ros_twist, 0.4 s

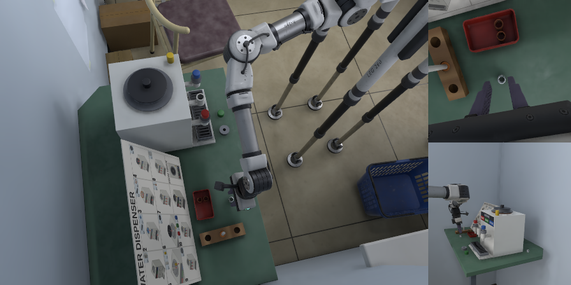R 697 399 52, 20 -3 -98, -10 -99 1, 31. Base. Camera 868 558 1121, -15 -32 -94, -95 30 5

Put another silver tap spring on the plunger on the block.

twist: {linear: {x: -0.001, y: -0.004, z: -0.030}, angular: {x: 0.00, y: 0.00, z: 0.00}}
gripper: {position: 0.031}
cmd_vel: {linear: {x: 0.000, y: 0.000}, angular: {z: 0.000}}
